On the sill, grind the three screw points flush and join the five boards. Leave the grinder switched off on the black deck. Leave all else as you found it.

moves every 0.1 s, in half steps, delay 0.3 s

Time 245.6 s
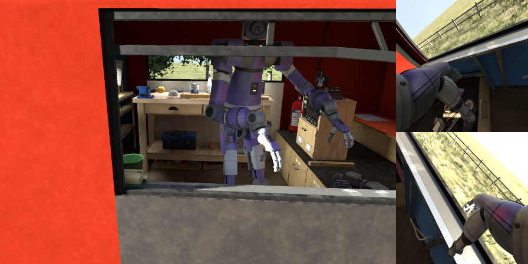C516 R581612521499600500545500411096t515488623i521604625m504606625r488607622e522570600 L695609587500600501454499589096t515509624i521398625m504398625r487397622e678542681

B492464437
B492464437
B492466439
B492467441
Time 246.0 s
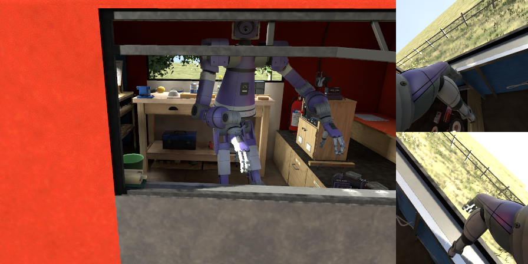C516 R545612519499600500529500404096t515488623i521604625m504606625r488607622e502570607 L670609563500600501471499596096t515509624i521398625m504398625r487397622e670542659

B494470447
B495474453
B495478460
B496483469
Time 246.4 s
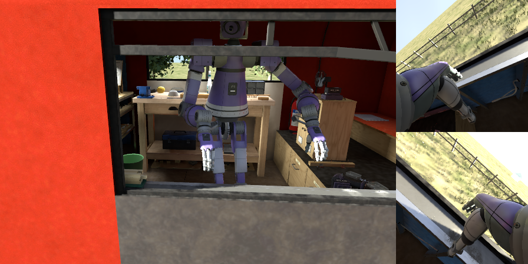C516 R509612523500600500511500401096t515488623i521604625m504606625r488607622e482570618 L639609544500600501489499599096t515509624i521398625m504398625r487397622e657542638

B498488478
B499494489
B500497497
B501495500
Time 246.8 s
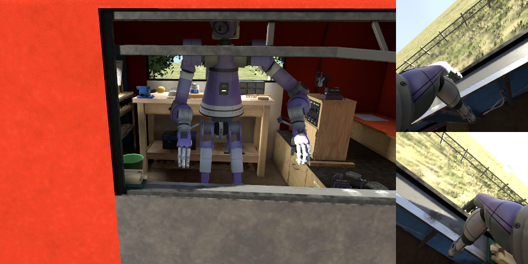C516 R485612530500600500498500400096t515488623i521604625m504606625r488607622e470570627 L617609535500600501501499600096t515509624i521398625m504398625r487397622e646542626

B501490500
B501484500
B501479500
B501475500
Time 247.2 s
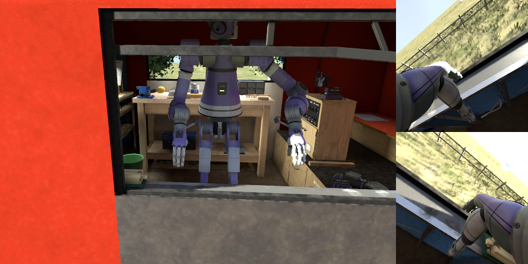C516 R481612531499600500497500400096t515488623i521604625m504606625r488607622e468570629 L613609533500600500503500600096t515509624i521398625m504398625r487397622e644542624

B502471500
B502468500
B502466500
B502464501
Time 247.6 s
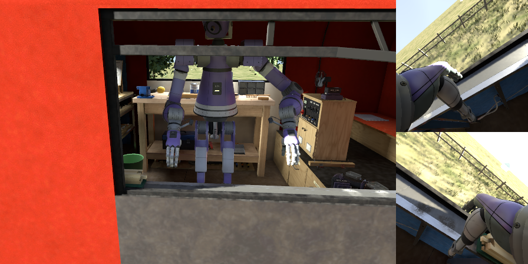C516 R473612531499600500496500400096t515488623i521604625m504606625r488607622e460570628 L605609533500600500503500600096t515509624i521398625m504398625r487397622e636542624

B502464501
B502464500
B502464500
B502465500
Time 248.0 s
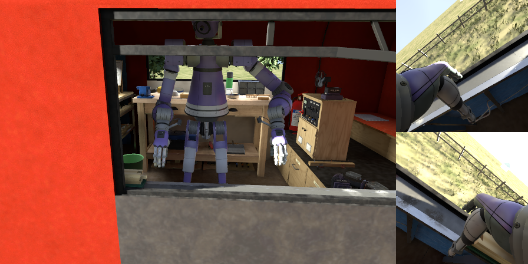C516 R458612530499600500497500400096t515488623i521604625m504606625r488607622e445570628 L590609533500600500503500600096t515509624i521398625m504398625r487397622e621542623

B502467500
B502471500
B502474500
B501478500
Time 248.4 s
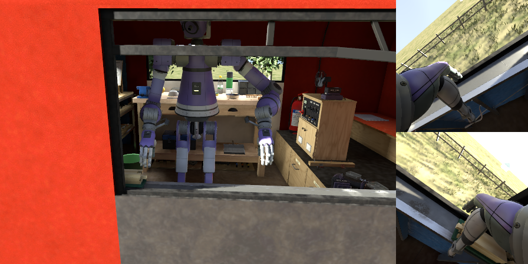C516 R442612530499600500497500400096t515488623i521604625m504606625r488607622e429570627 L574609532500600500503500600096t515509624i521398625m504398625r487397622e605542623

B501483500
B501488501
B501493501
hold
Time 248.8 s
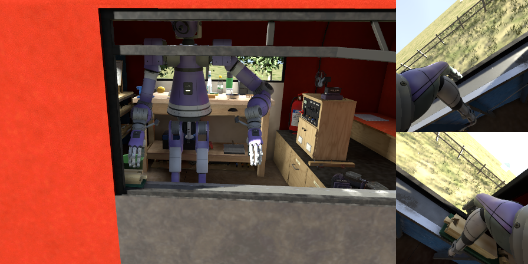C516 R431612529500600500497500400096t515488623i521604625m504606625r488607622e418570627 L563609532500600501503499600096t515509624i521398625m504398625r487397622e594542622

hold
B500499499
B500497500
B500495500
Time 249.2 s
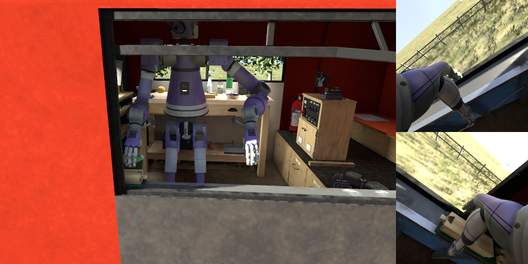C516 R427612529500600500497500400096t515488623i521604625m504606625r488607622e414570626 L559609532500600500503499600096t515509624i521398625m504398625r487397622e590542622

B500494500
B500494500
B500494500
B501493500
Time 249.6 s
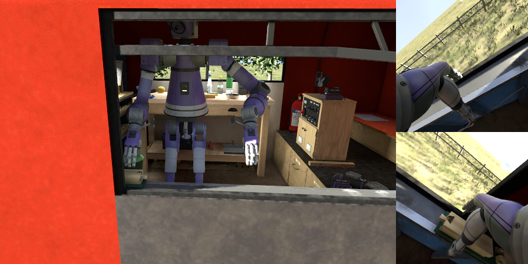C516 R427612529499600500497500400096t515488623i521604625m504606625r488607622e413570627 L558609532500600500503500600096t515509624i521398625m504398625r487397622e589542622

B501491500
B501491500
B500491500
B500490500
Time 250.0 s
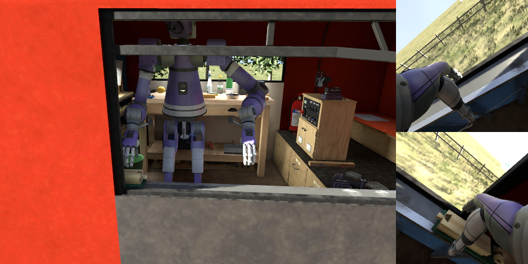C516 R424612529499600500497500400096t515488623i521604625m504606625r488607622e411570627 L556609532500600500503500600096t515509624i521398625m504398625r487397622e586542622

B500489500
B501489500
B501489500
B501490500
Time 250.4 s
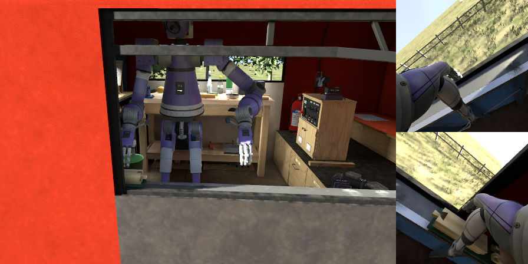C516 R420612529499600500497500400096t515488623i521604625m504606625r488607622e406570626 L552609532500600500503500600096t515509624i521398625m504398625r487397622e582542622

B501490500
B501490500
B500489500
B500490500
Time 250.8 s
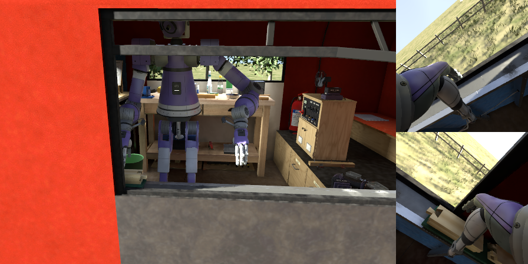C516 R415612529499600500497500400096t515488623i521604625m504606625r488607622e402570626 L547609531500600500503499600096t515509624i521398625m504398625r487397622e578542622

B501490501
B501491501
B500491500
B500492499
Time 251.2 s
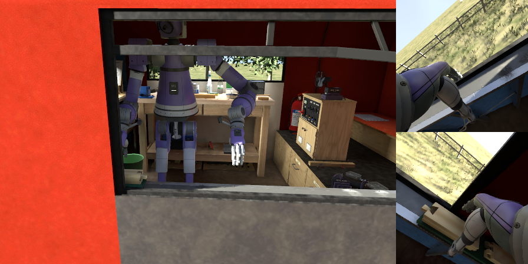C516 R410612529499600500497500400096t515488623i521604625m504606625r488607622e397570626 L542609531500600500503499600096t515509624i521398625m504398625r487397622e573542622

B500493500
B501494500
B501495500
B500496500
